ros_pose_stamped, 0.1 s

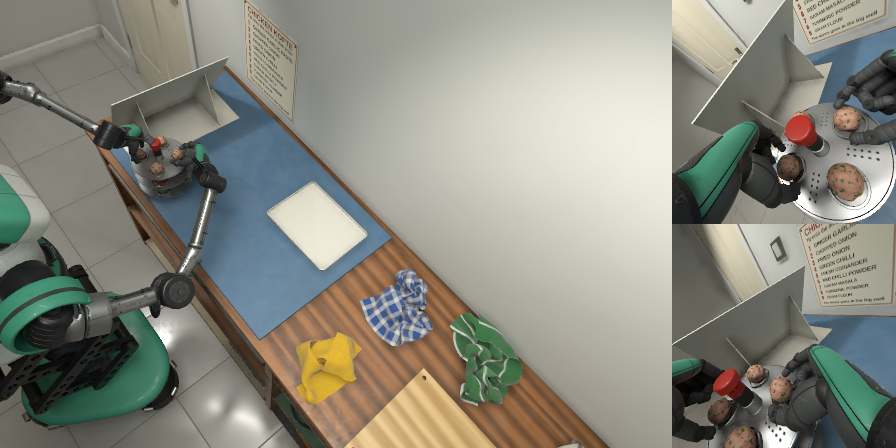R 580 119 157, -45 75 -47, 86 52 0, 29, tips 15 16 124, 15 77 125, 6 43 74, -10 40 66, -22 39 59. L 486 191 162, 0 0 -100, -66 -75 0, 32, tips 14 -14 124, 15 -80 126, 7 -43 74, -10 -41 66, -22 -39 59. Base. Camera 226 -820 1354, 42 31 -85, 74 -65 13
right_pose: {position: {x: 0.5797, y: 0.1194, z: 0.1569}, orientation: {x: -0.423, y: -0.747, z: -0.252, w: 0.447}}
right_gripper: {position: 0.0288}
right_thumb: {thumb_x: 0.0148, thumb_y: 0.0162, thumb_z: 0.1242}
right_index: {index_x: 0.0150, index_y: 0.0769, index_z: 0.1252}
right_middle: {middle_x: 0.0061, middle_y: 0.0432, middle_z: 0.0738}
right_ring: {ring_x: -0.0097, ring_y: 0.0403, ring_z: 0.0656}
right_little: {little_x: -0.0216, little_y: 0.0393, little_z: 0.0594}
left_pose: {position: {x: 0.4858, y: 0.1909, z: 0.1621}, orientation: {x: 0.935, y: -0.355, z: 0.000, w: 0.001}}
left_gripper: {position: 0.0324}
left_thumb: {thumb_x: 0.0144, thumb_y: -0.0141, thumb_z: 0.1244}
left_index: {index_x: 0.0148, index_y: -0.0797, index_z: 0.1259}
left_middle: {middle_x: 0.0066, middle_y: -0.0433, middle_z: 0.0743}
left_ring: {ring_x: -0.0099, ring_y: -0.0407, ring_z: 0.0655}
left_little: {little_x: -0.0216, little_y: -0.0389, little_z: 0.0590}
base: {forward: 0.0000, left: 0.0000, turn_left: 0.000}

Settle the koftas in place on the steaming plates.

right_pose: {position: {x: 0.5836, y: 0.1128, z: 0.1575}, orientation: {x: -0.423, y: -0.747, z: -0.252, w: 0.447}}
right_gripper: {position: 0.0285}
right_thumb: {thumb_x: 0.0150, thumb_y: 0.0166, thumb_z: 0.1242}
right_index: {index_x: 0.0150, index_y: 0.0766, index_z: 0.1252}
right_middle: {middle_x: 0.0061, middle_y: 0.0432, middle_z: 0.0733}
right_ring: {ring_x: -0.0097, ring_y: 0.0402, ring_z: 0.0658}
right_little: {little_x: -0.0215, little_y: 0.0393, little_z: 0.0595}
left_pose: {position: {x: 0.4861, y: 0.1909, z: 0.1687}, orientation: {x: 0.935, y: -0.355, z: 0.000, w: 0.001}}
left_gripper: {position: 0.0326}
left_thumb: {thumb_x: 0.0146, thumb_y: -0.0135, thumb_z: 0.1243}
left_index: {index_x: 0.0148, index_y: -0.0799, index_z: 0.1259}
left_middle: {middle_x: 0.0066, middle_y: -0.0433, middle_z: 0.0744}
left_ring: {ring_x: -0.0099, ring_y: -0.0408, ring_z: 0.0656}
left_little: {little_x: -0.0212, little_y: -0.0391, little_z: 0.0585}
base: {forward: 0.0001, left: -0.0001, turn_left: 0.000}
